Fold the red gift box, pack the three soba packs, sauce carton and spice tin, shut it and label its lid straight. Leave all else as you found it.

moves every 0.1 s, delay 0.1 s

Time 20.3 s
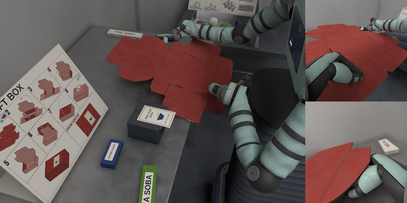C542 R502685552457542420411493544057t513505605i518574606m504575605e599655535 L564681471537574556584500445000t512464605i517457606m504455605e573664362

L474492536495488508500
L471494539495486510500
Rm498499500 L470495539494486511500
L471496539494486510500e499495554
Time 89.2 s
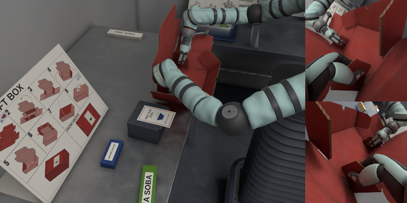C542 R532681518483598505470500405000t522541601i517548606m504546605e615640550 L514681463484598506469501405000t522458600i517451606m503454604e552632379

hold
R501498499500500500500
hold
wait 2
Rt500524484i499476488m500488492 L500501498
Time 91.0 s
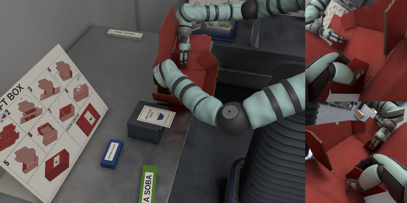C542 R536679516510599497470500405017t514526604i518557605m503556605e608634549 L514681463483598506469501405000t524457599i516451606m503457602e553632379

R501498500
Rt499503500i500501500m500501500
Rt500503501 Lm501507496
Lt497477483m500503498
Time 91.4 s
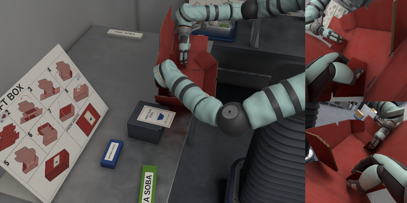C542 R536679517510599497470500405016t513528604i518556605m503556605e608634549 L514681463483598506469501405000t525456599i516452605m504460601e553632379

Rt500503500
Rt500505500i500501500
Rt500505500
Rt500504500
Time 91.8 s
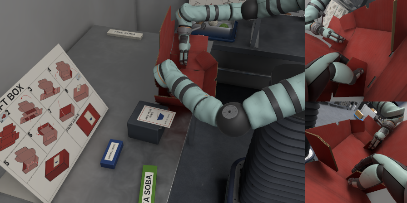C542 R536679517510599497470500405012t513532605i518558605m503556605e608634549 L514681463483598506469501405000t525456599i516452605m503460601e553632379

Rt500505500i500501500
Rt500504499i500498500m500498500
Rt502516493i499489497m500493498
Rt500501500i500497500m500495500
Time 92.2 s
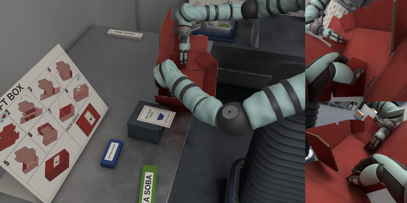C542 R536679517510599497470500405002t513539603i518554604m503554605e608634549 L514681463483598506469501405000t525456599i516452605m503460601e553632379

Rt499495501i500498501m500498500
Rt500505498i500498500m500497499
Rt503522488i499487495m501493496
Rt506533477i499479489m501488494 Lt496477483i500528484m501503499
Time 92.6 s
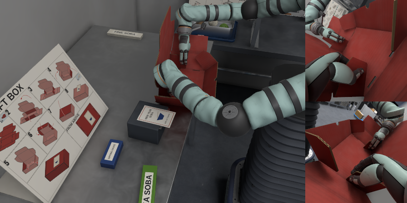C542 R536679517510599497470500405000t513540603i517551604m503552605e608634549 L514681462483598506469501405000t525455599i516452605m503460600e553632379

Ri499480490m501487494
Rt505530479i499480490m500486494
Lm500501500
hold
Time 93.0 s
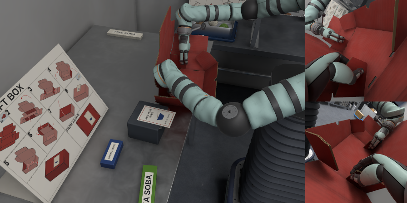C542 R536679517510599497470500405000t513541602i519550604m503552605e608634549 L514681463483598506469501405000t525455599i516452605m504460601e553632379

Rt506530478
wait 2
R500499499500500499500
R500502499499500498500
R500504500498500494500
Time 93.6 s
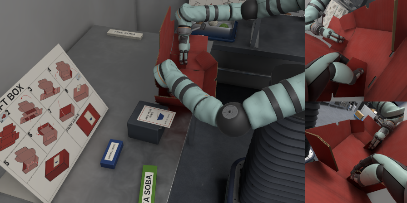C542 R536679516511599496470499405000t513541602i518550604m502552605e607634548 L514681462483598506469501405000t525455599i516452605m504460602e553632379

R499505500497500488500
R499505500498500488500
R500505500499500494500 Lt495476483
hold
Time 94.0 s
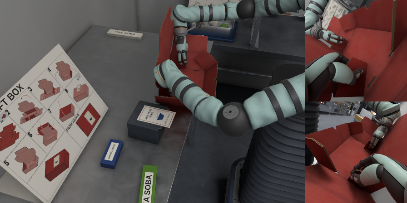C542 R535679516524597492470499405000t514541602i518550604m502551604e601631544 L514681462483598506469501405000t525455599i516452605m504460602e553632379

hold
R500499500500500500500
hold
hold
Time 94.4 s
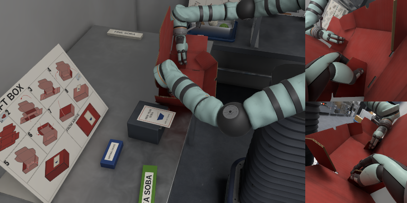C542 R535679516523597491470498405000t513541602i518550604m502552604e601631544 L514681462483598506469501405000t524455599i516452606m504460602e553632379

Rt505529479m502487493
R501498499500500500500
Li500529483
hold
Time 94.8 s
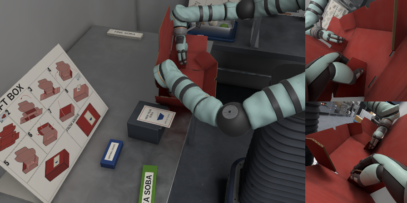C542 R535679516523597491470498405000t514541602i519550604m505551604e601631544 L514681462483598506469501405000t525455599i516452606m504460602e553632379

hold
Rt504528481m499488495
Rt502515492i499490496m499494497
Rt500499500i500501500m501500500
Rm501501500
Rt500499500i500501500m501501500
Rt500499500i500502500m500502500
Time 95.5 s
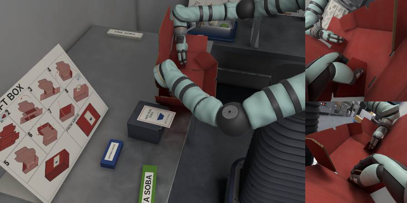C542 R535679516523597491470498405001t514539603i519552604m505553604e601631544 L514681462483598506469501405000t524455599i516452605m504460602e553632379

Rt500498500i500503500m500503500
Rt500497500i500503500m500503500 Lt494477483m501500500
Ri500501500m500501500
Ri500499500m500498500
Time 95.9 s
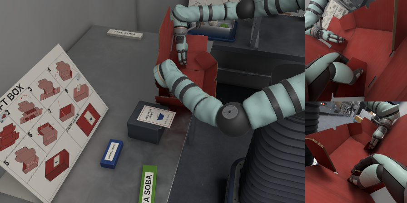C542 R535679516523597491470498405007t513536603i519555604m505556604e601631544 L514681462483598506469501405000t524455599i516452605m504459602e553632379

Rt500494500 Lm500499501
Rt500491501i499499500m499498500
Rt500491502i499500501m499500501
R502500499502499503500t499493501
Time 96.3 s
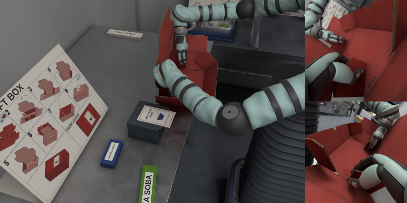C542 R535679516523597491470498405013t513528604i518554604m504554605e601631544 L514681462483598506469501405000t524455599i516452606m504458603e553632379

R503501499504498508500i500501501 Lm500501499
R503499499504497512500t500498500
R502497499504497514500
R500497497503497513500
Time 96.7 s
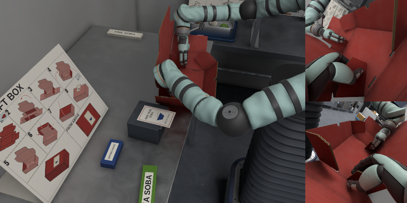C542 R535679516507600498474500403017t513525604i518555605m504555605e607634548 L514681462483598506469501405000t524455599i516452606m504459602e553632379

R497498494503497511500
R494498493503497509500
R493498492502498509500
R495498494501499507500
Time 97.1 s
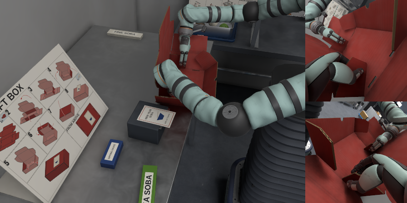C542 R532679514492600502478500402017t513524604i518555605m504555605e610637548 L514681462483598506469501405000t524455599i516452606m504459602e553632379

R499499497501499503500
hold
Rt499500500
Rt499499500m500499500
Ri500495500m500495500
hold
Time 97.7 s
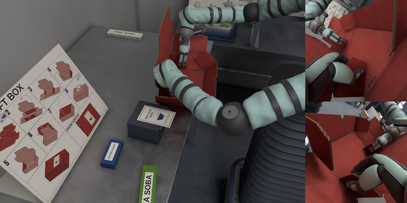C542 R532679513489599502479500402019t513523604i518554605m504554605e610638548 L514681462483598506469501405000t524455599i516452606m504459602e553632379

Ri500495500m500495500
Ri500495500m500495500
Ri500495500m500495500
Ri500494500m500494500 Lt493477483i500530482
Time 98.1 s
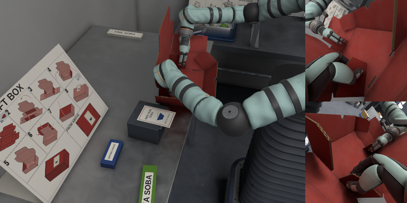C542 R532679513489599502479500402013t512523604i518548606m504547606e610638548 L514681462483598506469501405000t524455599i516452606m504459602e553632379

Rt500501500m500499500 Lm499500500
Rt501513497i499492497m500496498
Rt503527490i498484491m500492495
Rt505538480i498478485m501488492 Lt494478484i500529483m500505496
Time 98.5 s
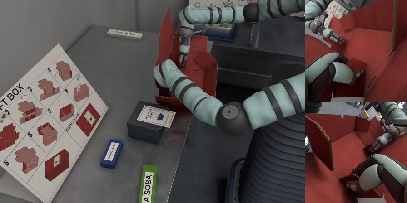C542 R532679513489599502479500402001t513528603i517540604m504543604e610638548 L514681462483598506469501405000t524455599i516452605m504458602e553632379

R500498499t505534480i498479486m501490494
Rt505534480i498478485
Ri498477485m502490495 Lm501502499
hold
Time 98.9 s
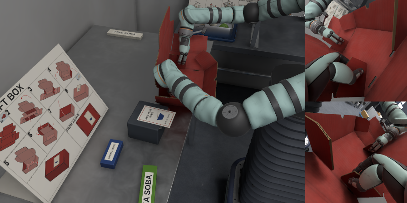C542 R532679513490599502479500402000t513531603i517540604m503540603e610638548 L514681462483598506469501405000t524455599i516452605m503460600e553632379

hold
hold
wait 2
R502498500500501500500
R504498501500502500500 L500502499
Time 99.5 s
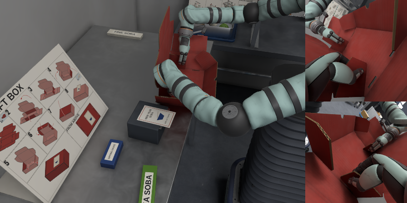C542 R532679513489599502479500402000t513531603i517540604m504540604e610638548 L514681462483598506469501405000t524455599i516452605m504460601e553632379

R506498503500503500500
R506498503500504500500
R505499503500504500500m501489493
R506499504500503500500 L500501498
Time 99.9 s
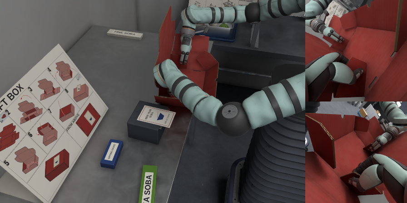C542 R534679514489599502474500403000t512531603i517540604m504541604e613638550 L514681463483598506469501405000t524455599i516452605m504460601e553632379

R507499505500503500500m501487492 L500501498498499500500
R506499506501504499500 L499501498
R505500505501503499500
hold
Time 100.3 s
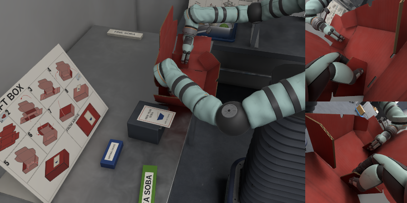C542 R536678516490599503469500405000t512532603i517540604m504542605e616639552 L514681463484599505469500405000t524455599i516451606m504458602e552632379

R502502502 L499503497
R502505502500500499500t506532481m501485491 L499505497
R501506502499500496500
R500506502498500491500
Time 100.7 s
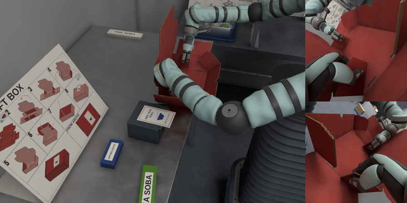C542 R536679516491600502469499405000t511532603i517540604m504542605e615639551 L514681463484598505469500405000t524455599i516451606m504458602e552632380

R499505502497501488500
R499505502497501487500
R500505502497500488500 Li499530482
R500505502497500488500
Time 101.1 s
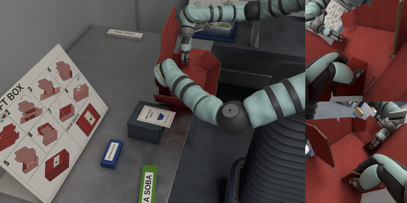C542 R536679516507600497469500405000t511532603i517540604m504542604e608635549 L514681463484598506469500405000t524455599i516451606m504458602e552632380

R500505502497500487500
R500505502496500487500
R500505501497500490500t508532481m501485491
hold
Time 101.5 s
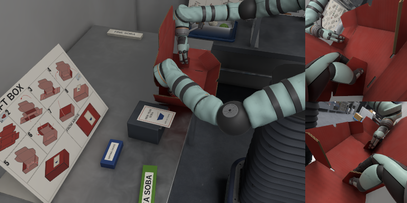C542 R536679516523597491469499405000t511532603i517540604m504542604e602631544 L514681463484598506469500405000t524455599i517451606m504458602e552632380

hold
hold
R501502500501497499500
R500500499501495499500
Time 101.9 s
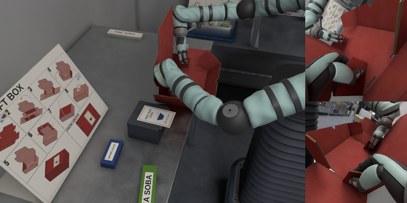C542 R536679516525596492470500404000t511532603i517540604m504542604e601631543 L514681463484598505469500405000t524455599i517451606m504458602e552632380

R499500496500496499500 L498504497499500500500
R499500494
R499500492
R499500492
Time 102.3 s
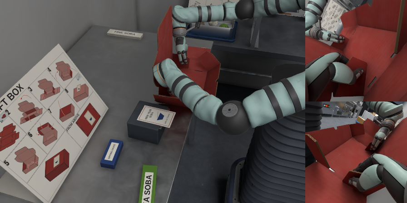C542 R535679515525596492473499404000t512531603i517540604m504541604e599631542 L514681463484598506468500405000t524455599i517451606m504459601e552632380

R499502494
R500505496
hold
hold
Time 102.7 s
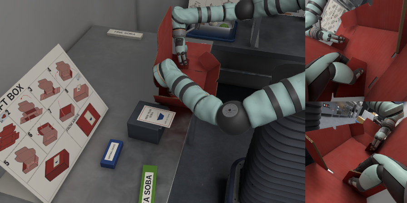C542 R535679513525597492473499404000t513530603i517539604m504540603e599631541 L514681463483598505469500405000t524455599i517452606m504460601e552632380

hold
L499504497 B500499500
R499504495 L498504495 B499497500
R497504492 L496504492 B498494500
R496504490 L494504490 B498491500
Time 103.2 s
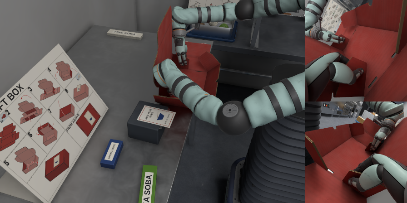C542 R535679513525597493473500404000t513530603i517539603m504539603e599631541 L514681463484598506469500405000t524455599i517452606m504460601e553632380

R495504489t507535479i498479486m501489492 L493504488 B497488500
R495504488 L493504487i499530481m500501499 B497487500
R495504488 L493504487 B497487500
R495504489 L493504488 B497488500
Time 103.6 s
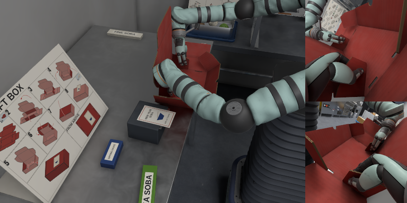C542 R535679513525596493474500404000t513530603i517539604m504540603e598630542 L514681463483598506469500405000t524455599i517452605m504460601e556631383

R497504491 L495503489 B498490500
R498504493 L496504492 B498493500
R499504496 L497504495 B499496500
hold
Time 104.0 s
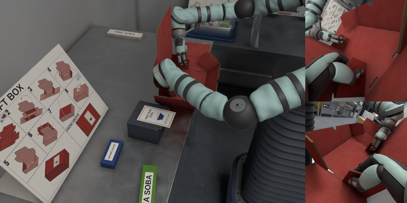C542 R535679513525596492474499404000t513530603i517539604m503540603e598629543 L514681463484598505469500405000t524455599i516452605m504460601e558631384

R501504499 L500504497
hold
hold
R500499500500500500500 L500499500500500500500
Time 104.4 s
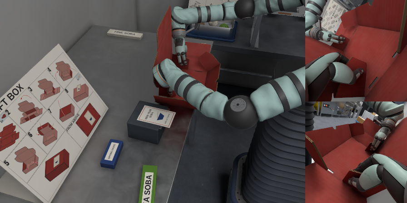C542 R535679513525596492473499404000t513530603i517539604m503540603e599629543 L514681463484598506469500405000t524455599i516452605m504460601e558631384

hold
hold
Rt506534480m501489493 Lm500500501
hold
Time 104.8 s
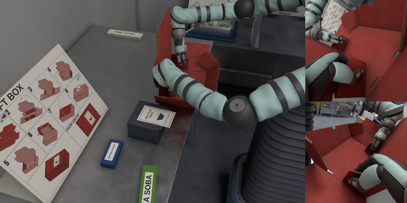C542 R534679513525597492473499404000t513530603i517539604m503540603e599630543 L514681463484599506469500405000t525455599i516452605m504460600e558631384

L501498500500500500500
Lt492478485m500504497
hold
Lm500502499
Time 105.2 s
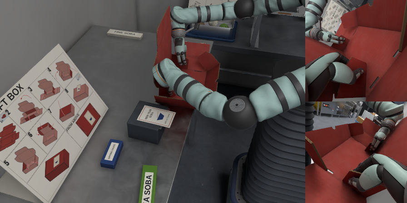C542 R534679513525597492473499404000t512530603i517539604m504540603e599629543 L514681463484599506468501405000t525456599i516452605m504461601e558631384

Lt495481488i500525487m500501500
R502502500 Lt497492496i500510496m500501500
R502503500 Lt500501500i500499500m500499500
Li500499500
Lt499501500i500499500m500498500
Lt499502500i500499500m500497500
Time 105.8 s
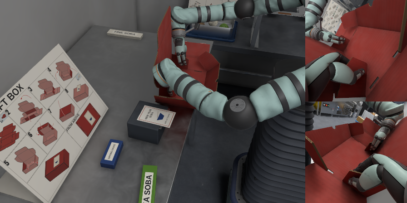C542 R534679513524597493473499404000t512530603i517539604m504540603e599630543 L514681463484599506468500405000t526458600i516450606m504460601e558631384

Lt497507501i500496500m500494501
Lt492518504i501490499m500487503
Lt490522504i501492499m500487503
Lt488521503i501496500m499490503
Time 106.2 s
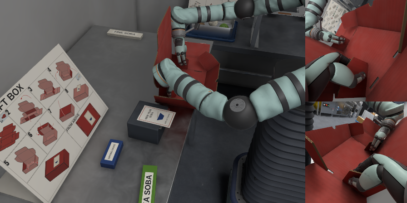C542 R534679513524597493473499404000t512530603i517539604m504540603e599630543 L514681463484599506469500405015t519473603i517442605m504448603e558631384

Lt488516501
L501499501t490510500i501501500m499497501
hold
Lt496500500
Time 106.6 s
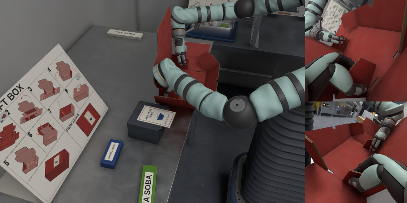C542 R534679513524597493473499404000t512530603i517539604m504540603e599630543 L514681463484599506469500405034t508489604i518442605m503443605e558631384

Lt499496500
Lt501499500i500495500m500495500
L502491497499498499500t502505499i500489500m500489500
L504479493499496498500t503512499i500485500m500485500
